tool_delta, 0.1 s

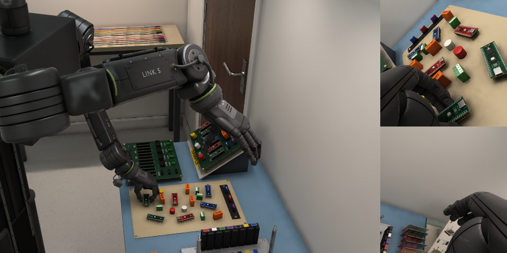R 96 517 727, 0 100 0, 97 0 -24, 81, tips 13 -10 103, 18 89 104, 3 90 105, -11 90 102, -24 88 86. L -113 1008 1127, 0 100 0, -99 0 -16, 17, tips 12 -23 104, 20 -52 105, 5 -53 105, -8 -34 51, -18 -33 46. Base. Camera 1020, 2 54 84, 100 -3 0

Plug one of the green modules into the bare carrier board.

R500500500 L499500500500500500485t502493499i499503499m500503499r500499499l500499499 B500500500
